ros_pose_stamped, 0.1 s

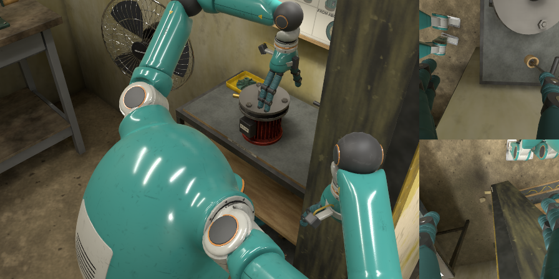R 182 -344 301, 0 0 -100, 0 100 0, 126, tips 0 -75 146, 12 74 147, -12 74 147. L 423 114 282, 1 1 -100, 98 20 2, 126, tips 0 76 146, 12 -74 146, -12 -74 147. Base. Camera -272 -660 1024, 38 64 -66, 85 -53 -3
right_pose: {position: {x: 0.1818, y: -0.3440, z: 0.3009}, orientation: {x: 0.000, y: 1.000, z: 0.000, w: 0.000}}
right_gripper: {position: 0.1261}
right_thumb: {thumb_x: 0.0000, thumb_y: -0.0749, thumb_z: 0.1456}
right_index: {index_x: 0.0115, index_y: 0.0736, index_z: 0.1467}
right_middle: {middle_x: -0.0115, middle_y: 0.0736, middle_z: 0.1467}
left_pose: {position: {x: 0.4228, y: 0.1144, z: 0.2819}, orientation: {x: 0.631, y: 0.776, z: 0.008, w: 0.002}}
left_gripper: {position: 0.1261}
left_thumb: {thumb_x: 0.0000, thumb_y: 0.0757, thumb_z: 0.1457}
left_index: {index_x: 0.0115, index_y: -0.0742, index_z: 0.1464}
left_middle: {middle_x: -0.0115, middle_y: -0.0738, middle_z: 0.1465}
base: {forward: 0.0000, left: 0.0000, turn_left: 0.000}

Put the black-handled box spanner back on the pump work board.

right_pose: {position: {x: 0.1819, y: -0.3441, z: 0.3010}, orientation: {x: 0.000, y: 1.000, z: 0.000, w: 0.001}}
left_pose: {position: {x: 0.4065, y: 0.1167, z: 0.2876}, orientation: {x: 0.631, y: 0.776, z: 0.001, w: -0.004}}
left_thumb: {thumb_x: 0.0000, thumb_y: 0.0755, thumb_z: 0.1457}
left_index: {index_x: 0.0115, index_y: -0.0737, index_z: 0.1464}
left_middle: {middle_x: -0.0115, middle_y: -0.0737, middle_z: 0.1466}
base: {forward: -0.0001, left: -0.0001, turn_left: 0.000}
